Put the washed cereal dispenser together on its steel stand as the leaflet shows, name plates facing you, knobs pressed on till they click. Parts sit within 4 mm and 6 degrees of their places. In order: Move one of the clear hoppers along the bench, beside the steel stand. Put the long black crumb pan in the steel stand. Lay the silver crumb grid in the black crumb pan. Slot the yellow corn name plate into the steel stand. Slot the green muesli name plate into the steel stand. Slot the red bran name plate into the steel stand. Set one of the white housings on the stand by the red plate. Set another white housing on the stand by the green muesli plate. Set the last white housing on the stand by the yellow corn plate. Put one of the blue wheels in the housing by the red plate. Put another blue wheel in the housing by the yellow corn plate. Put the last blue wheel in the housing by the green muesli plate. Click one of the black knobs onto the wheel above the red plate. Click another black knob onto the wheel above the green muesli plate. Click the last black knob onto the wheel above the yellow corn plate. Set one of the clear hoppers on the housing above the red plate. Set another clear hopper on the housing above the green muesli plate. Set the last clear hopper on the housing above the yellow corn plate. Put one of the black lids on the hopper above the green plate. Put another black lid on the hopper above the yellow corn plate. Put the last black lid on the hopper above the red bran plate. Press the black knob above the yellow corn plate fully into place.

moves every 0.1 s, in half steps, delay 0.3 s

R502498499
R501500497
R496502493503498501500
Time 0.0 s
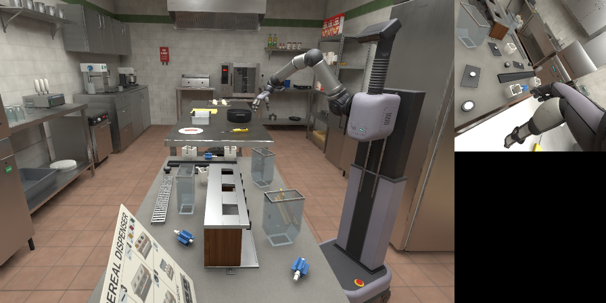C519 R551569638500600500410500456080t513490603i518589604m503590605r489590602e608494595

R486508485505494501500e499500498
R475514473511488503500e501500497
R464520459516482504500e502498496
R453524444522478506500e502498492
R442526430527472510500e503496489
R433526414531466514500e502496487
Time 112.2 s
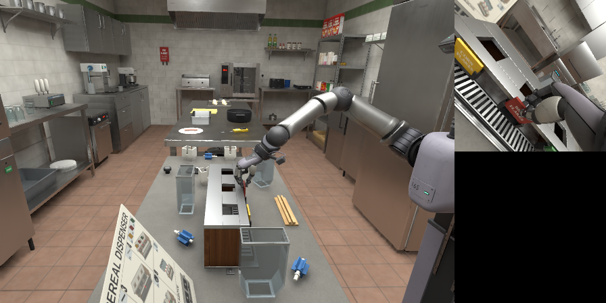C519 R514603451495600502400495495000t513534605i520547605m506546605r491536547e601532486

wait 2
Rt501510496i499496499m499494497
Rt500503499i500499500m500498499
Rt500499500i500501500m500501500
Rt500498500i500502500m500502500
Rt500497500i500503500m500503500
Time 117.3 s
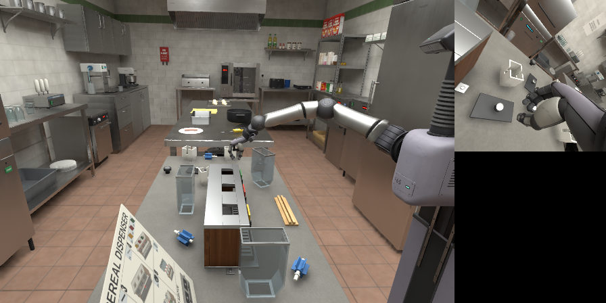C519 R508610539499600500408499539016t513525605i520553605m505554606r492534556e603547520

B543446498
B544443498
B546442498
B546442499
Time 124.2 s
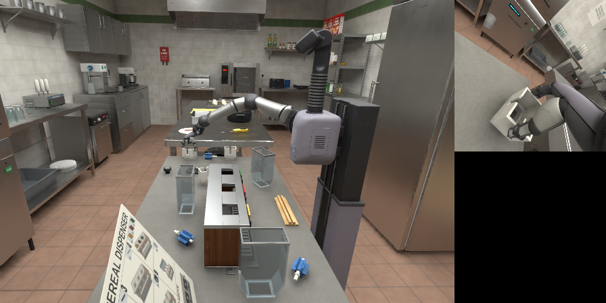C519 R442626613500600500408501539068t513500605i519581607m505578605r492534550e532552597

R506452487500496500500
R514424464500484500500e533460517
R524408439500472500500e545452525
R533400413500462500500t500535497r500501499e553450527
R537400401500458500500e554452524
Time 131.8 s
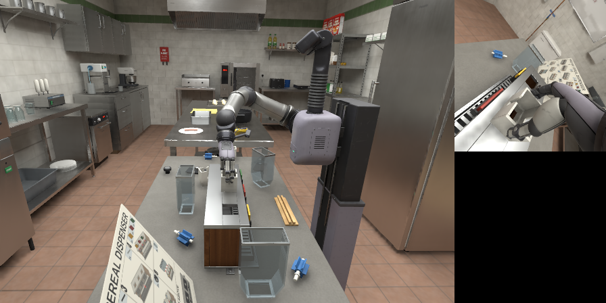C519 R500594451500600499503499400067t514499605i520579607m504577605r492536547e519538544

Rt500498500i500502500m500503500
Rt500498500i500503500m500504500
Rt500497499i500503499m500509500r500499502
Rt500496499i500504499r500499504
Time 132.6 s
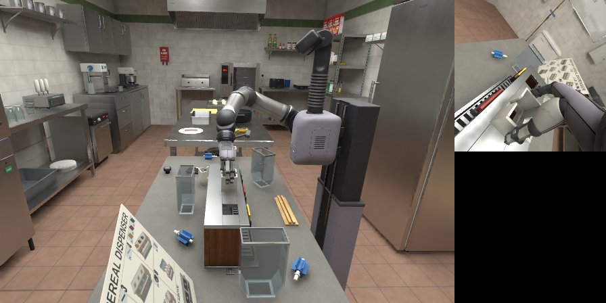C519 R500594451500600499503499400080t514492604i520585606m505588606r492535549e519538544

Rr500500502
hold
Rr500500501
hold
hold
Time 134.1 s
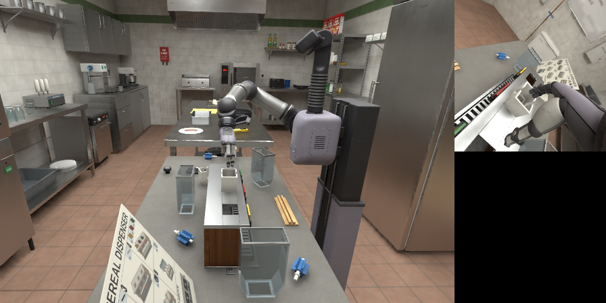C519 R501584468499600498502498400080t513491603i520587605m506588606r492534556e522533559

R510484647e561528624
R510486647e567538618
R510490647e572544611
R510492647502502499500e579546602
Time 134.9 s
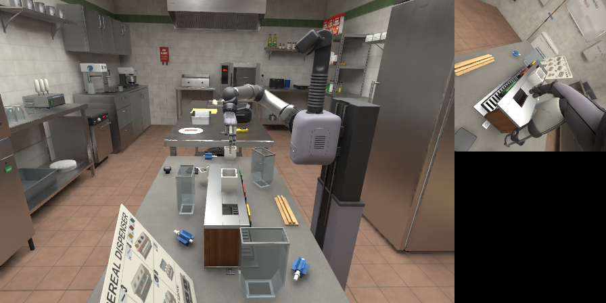C519 R504579514499600498501498400080t513491603i520587605m506588606r492534556e539540598

R507502647
R510504647503502498500
R510510647
R509518646
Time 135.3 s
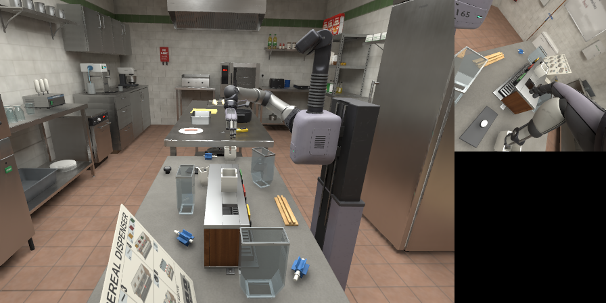C519 R505579535499600498500498400080t513491603i520587605m506588606r492534556e553548611

R508530644
R507540642
R508550639502502499500
R508560635
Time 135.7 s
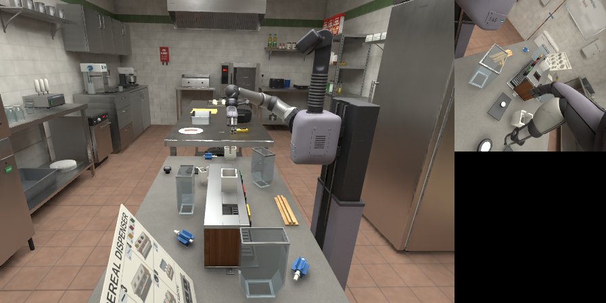C519 R506581561499600499499499400080t513491603i520587605m506588606r492534556e565557617

R507568630
R508574628502502499500
R507576626
R509578625
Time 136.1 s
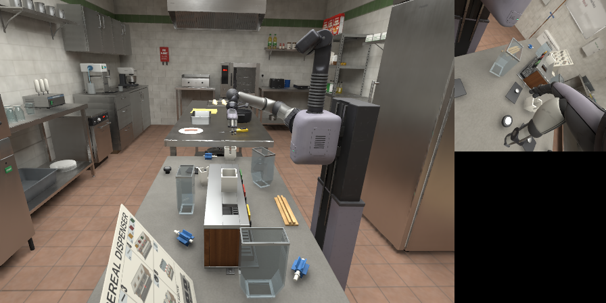C519 R507588580500600499499499400080t513491603i520587605m506588606r492534556e573564620

R509578625
R507576619
R505564592502502499500
R505552560
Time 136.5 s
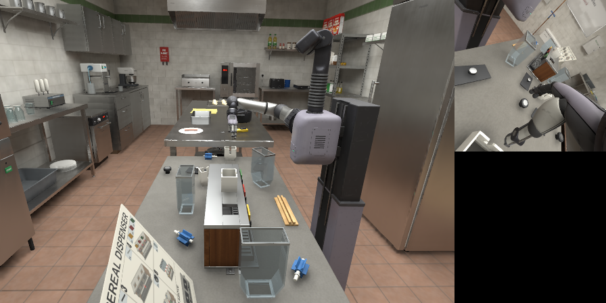C519 R508601603500600499498499400080t513491603i520587605m506588606r492534556e578568620

R503548528
R502548511503500501500
R501540502
R500526500
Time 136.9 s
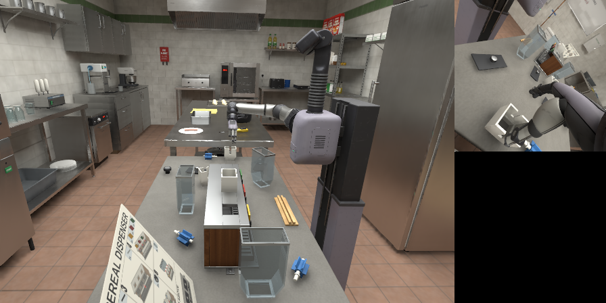C519 R509611617500600499497499400080t513491603i520587605m506588606r492534556e577568620

R499514498
hold
hold
R501498497
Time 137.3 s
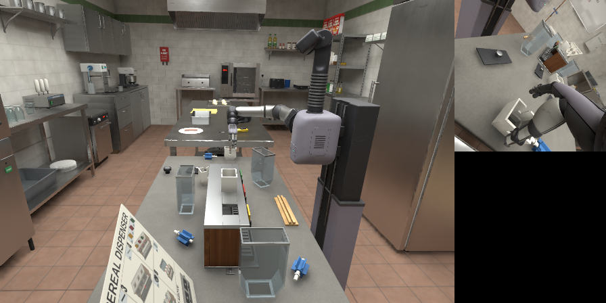C519 R509618618500600500497500400080t513491603i520587605m506588606r492534556e577569620

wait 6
R500498496
hold
hold
hold
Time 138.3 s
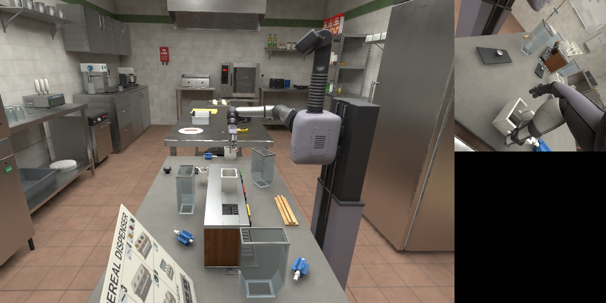C519 R509618618500600500497500400080t513491603i520587605m506588606r492534556e577569620

hold
R497512499500498500500t500507501i500494501m500496500
R495526499500496500500
R495536499m500496500
R496538498i500499500m499500500
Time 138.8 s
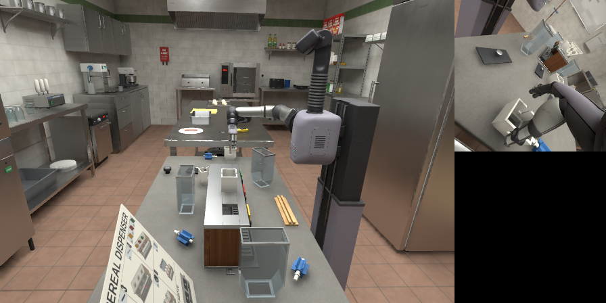C519 R509618618500600500497500400080t513491603i520587605m506588606r492534556e577569620

R499532498t500507501i500497500m500498500r500500499
R499524498t499500500i500499500m500497500r500499500
R501514497t500499500r500500501
Ri500501500r500500501
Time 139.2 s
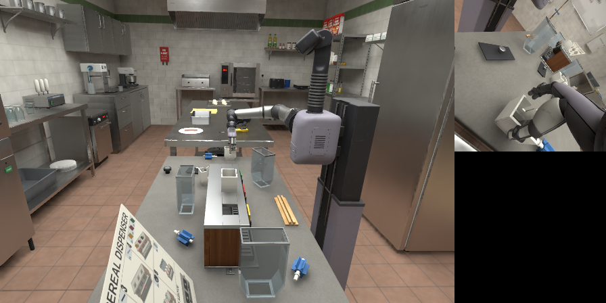C519 R508623618500600500499500400072t513498604i520581606m505584606r492534555e575568620

hold
Rt500499500
hold
hold
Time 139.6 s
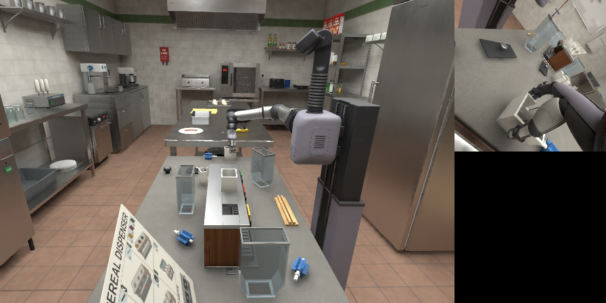C519 R508626618500600500499500400070t513498605i520581606m505581606r492534556e574568620

Rt500504500i500496500m500495500
hold
Rt500504500i500496500m500495500
Rt500504500i500496500m500495500
Rt500504500i500496500m500495500
Rt500504500i500496500m500495500
Rt500504500i500496500m500495500
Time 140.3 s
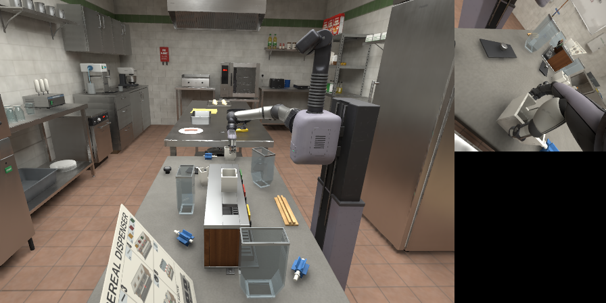C519 R508626618500600500499500400062t513502605i520577606m505576606r492534556e574568620

Rt500504500i500496500m500495500
Rt500499500i500496500m500500499
Ri500495500
Rt500507500i500498500m500496499r500500499
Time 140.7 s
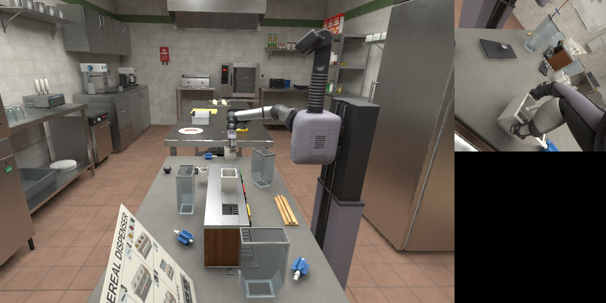C519 R508626618500600500499500400054t513505605i520572606m505571606r492534556e574568620

Rt501523497i500492499m500489498r500500498
Rt502535493i499486498m500484497r500500497
Rt503536491i499483497m500483496
Rt503537491i498481497m499480495r500500498
Rt503536490r500500498
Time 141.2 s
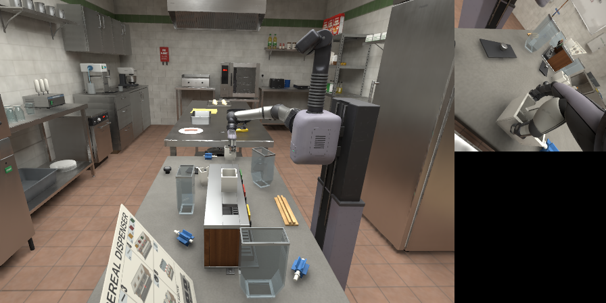C519 R508626618500600500499500400049t513507605i520569606m505569605r492534555e574568620

Rr500500498
Rt503537490r500500498
hold
Rr500500498
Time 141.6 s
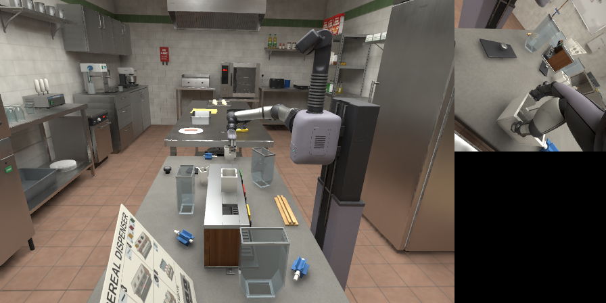C519 R508626618500600500499500400048t513508605i519568605m505568605r492534552e574568620

R499496498
R500476496
R500452488502502499500t502537490r500501498
R499426466500512500500
R497408444500524500500
R495398421500534500500
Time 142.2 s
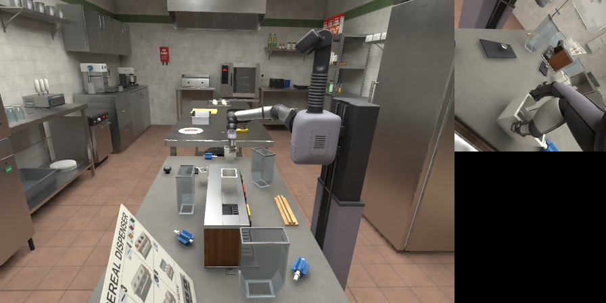C519 R508626618500600500499500400048t513508605i519568605m505568605r492534549e574568620

R495394408500540500500r500501499
R494394399500542500500
R493394397500542500500
R493398393500542500500
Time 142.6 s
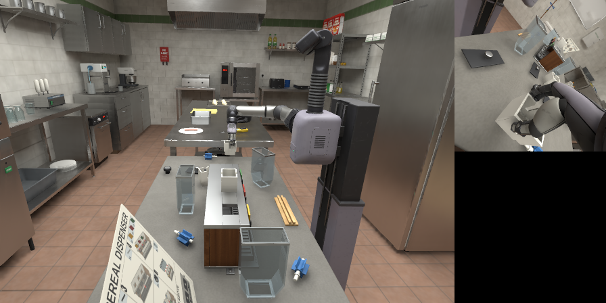C519 R508613611500600500489500401048t513508605i519568605m505568605r492535547e579570620

R493402390498542501500
R494410383498542501500
R493420379497542499500
R493436379497540499500
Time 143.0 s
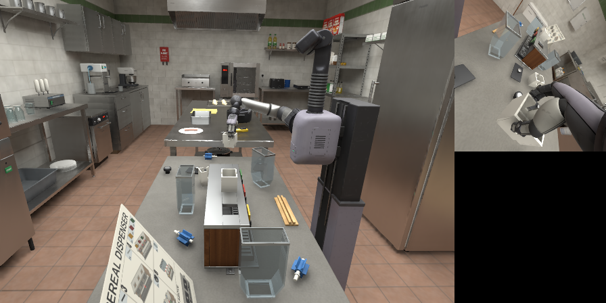C519 R507599597500600501470501405048t513508605i519568605m505568605r492536547e582571620

R489450383497538499500
R470464390498536501500
R450474395498536501500
R435484390500536500500
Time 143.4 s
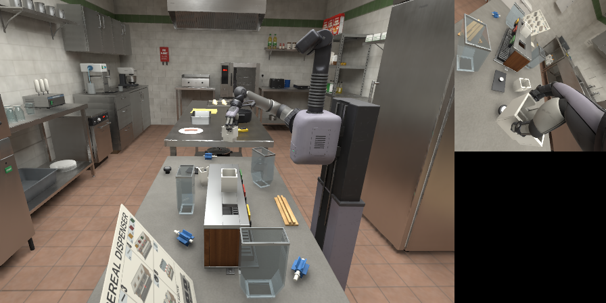C519 R505583577500600501447501415048t513508605i519568605m505568605r492536547e580568620

R430492381500536500500t501537490r500501500e404432471
R435496371500536500500
R445498363498536501500
R461498358498534501500
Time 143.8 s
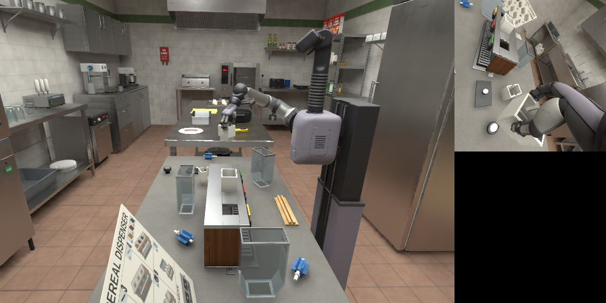C519 R501579563500600500433500426048t513508605i519568605m505568605r492536547e570560619

R475500355498534501500
R493500353499534503500e408430415
R506500353499534503500
R524500356499536503500
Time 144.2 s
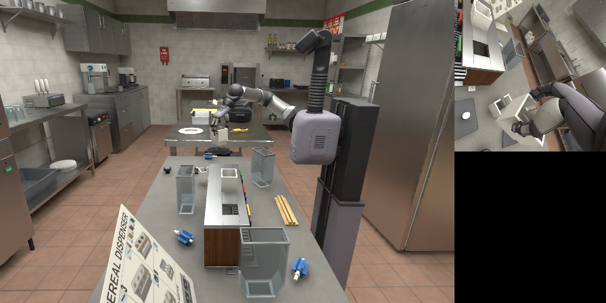C519 R490578540501600501418501442048t512508605i519568605m505568605r492537546e554548611

R539498358498538501500
R556498370498540501500e449430379
R562498380500542500500e460436377
R551500393500538500500
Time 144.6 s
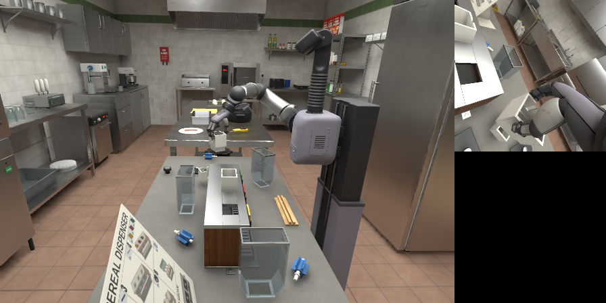C519 R490578517500600501409501458048t512508605i519568605m505568605r492537546e540536597

R530498401498534501500
R510500403498530501500
R501500407498528501500
R498504427500520500500e485490411
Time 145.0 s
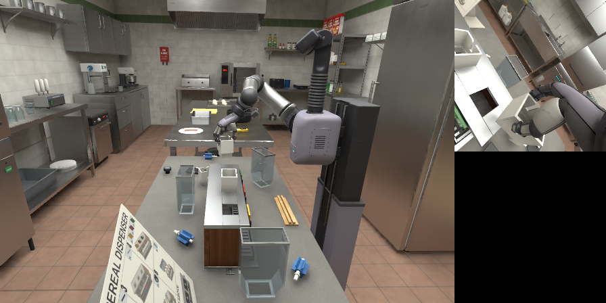C519 R498578498500600501402500479048t512508605i519568605m505568605r492537546e533526578

R500512453500512500500
R501526478
R500540493
R501538497
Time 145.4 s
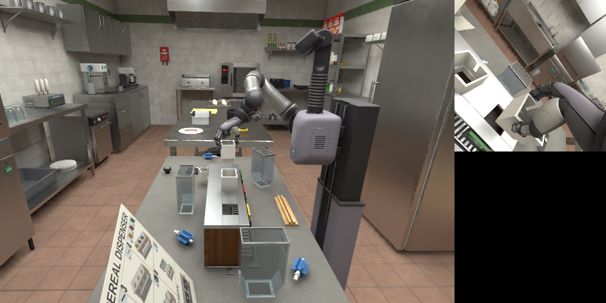C519 R499579484500600500400500494048t512508605i519568605m505568605r492537546e530521560

R499526498
R502512499
hold
hold
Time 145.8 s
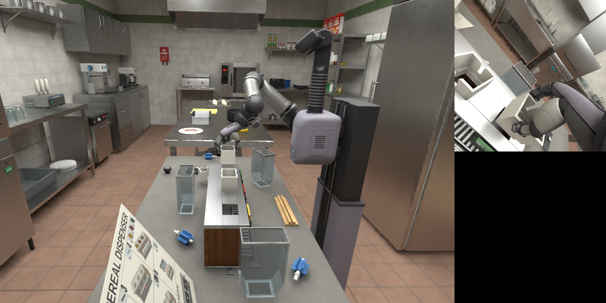C519 R499583481500600500400500496048t512508605i519568605m505568605r492537546e528522556

R500500500500502500500
hold
hold
hold
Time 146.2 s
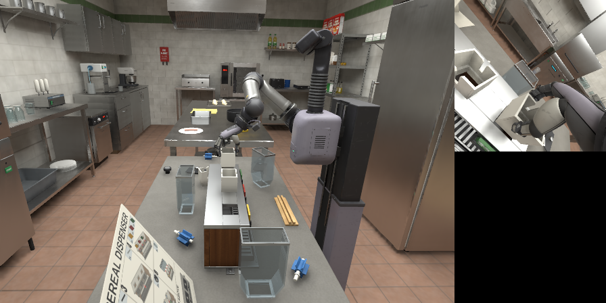C519 R499585481500600500400500496048t512508605i519568605m505568605r492537546e528523556

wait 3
R503500501
hold
hold
R502498499
hold
hold
R503500498507500508500
R505502497513500513500
R507504496518500519500
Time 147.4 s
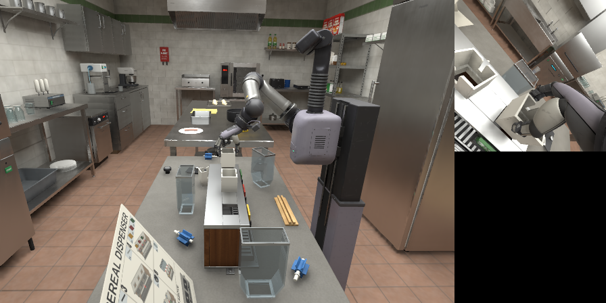C519 R499586481500600500400500497048t512508605i519568605m505568605r492537546e528523556

R509506495519500521500e509488460
R507510496516500519500
R507512496513500513500
R507512496
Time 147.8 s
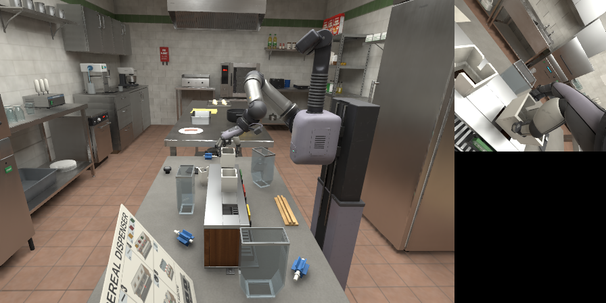C519 R499586481493600506400494497048t512508605i519568605m505568605r492537546e529521553

R511508491505500504500
R514506489
R515504486
R513506487
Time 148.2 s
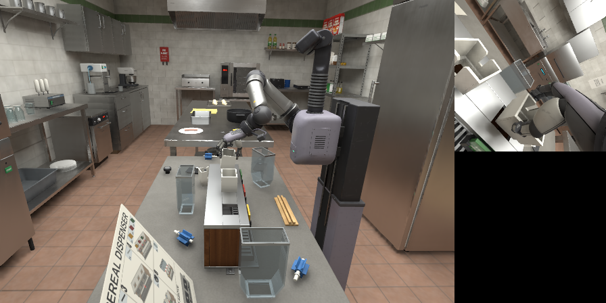C519 R500588481487598512401487496048t512508605i519568605m505568605r492537546e530520548

R508508493
R503510498499500498500
R499512503497500495500
R494512506491500489500
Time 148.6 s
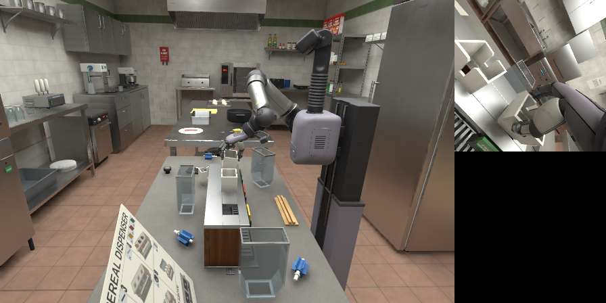C519 R502589479485598513401486496048t512508605i519569605m505569605r492537546e530520545

R488510512487500482500
R485512514485500479500
R485512514485500479500
R489514509
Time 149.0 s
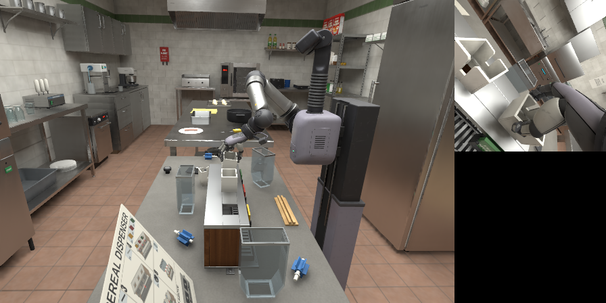C519 R501591479488599511401488497048t512508605i519568605m505569605r492537546e529521545

R493514504495500491500
R498510501
hold
Rt503537490m500480493
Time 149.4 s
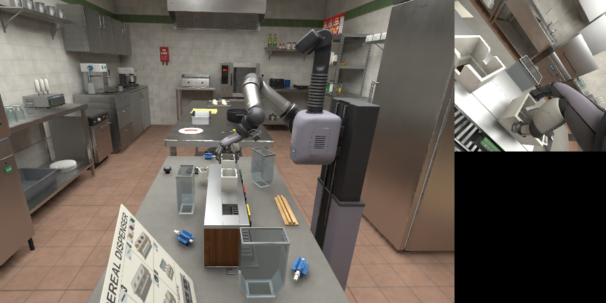C519 R499593481498600504400498497048t512508605i519568606m505568605r492537546e527524552

hold
hold
R502500499t501520498i500491499m500490498
Rt500501500i500501500m500500501
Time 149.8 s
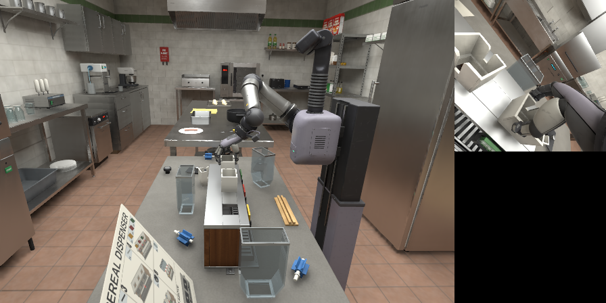C519 R499594481499600504400499497048t512508605i519568606m505568605r492537546e526525552

Rt500499500i500502500m500502500
Rt500498500i500503500m500503500
Rt500497500i500503500m500503500
Rt500492499i500507500m500507500r500499502
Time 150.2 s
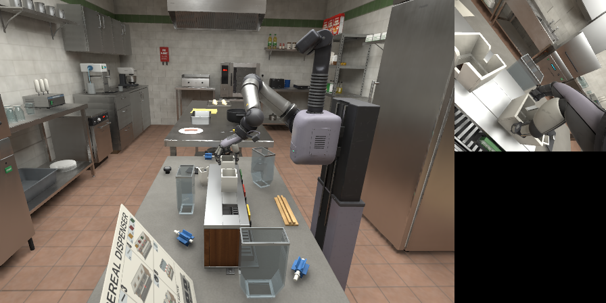C519 R499594481499600504400499497051t512506605i519569606m505569606r492537546e526525552

Rt500492499i500509500m500508500r500499504
Rt500495500i500506500r500499504
Rt501499501r500499505
Rr500499504
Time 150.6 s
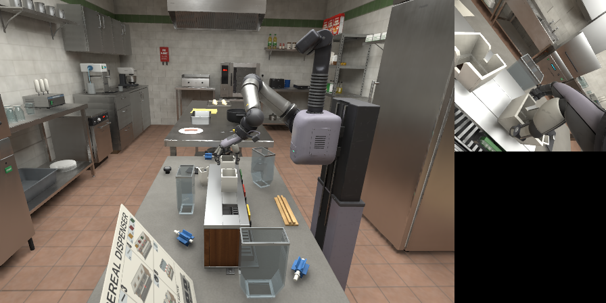C519 R499594481499600504400499497062t512501604i519576606m505575606r492536548e526525552

Rt500502500r500499504
hold
hold
hold
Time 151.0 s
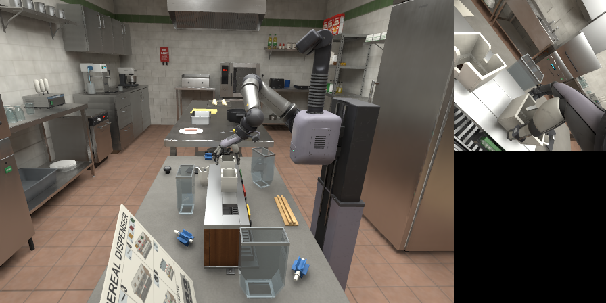C519 R499594481499600504400499497069t513498605i519580606m505579605r492535553e526525552

hold
R499478503500502500500t500498500i501502500m500502500e502498508
R495458508500506500500e507492517
R486442527498518501500i500501500
R473438549498532501500
R454440580498550501500
